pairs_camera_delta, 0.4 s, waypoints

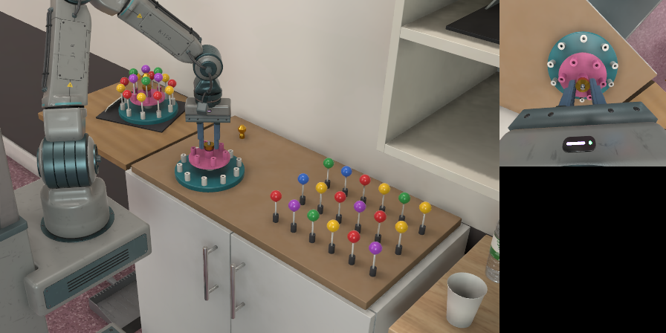R -104 -59 1719, -1 85 53, -100 -2 0, 27. Base. Camera 976, 1 -85 -53

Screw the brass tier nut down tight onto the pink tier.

position x=+0 y=-2 z=+0 rotation rx=-0.2 ry=+22.0 rz=+13.8 grip=-9 | base forward=+0 left=+0 turn_left=+0.0
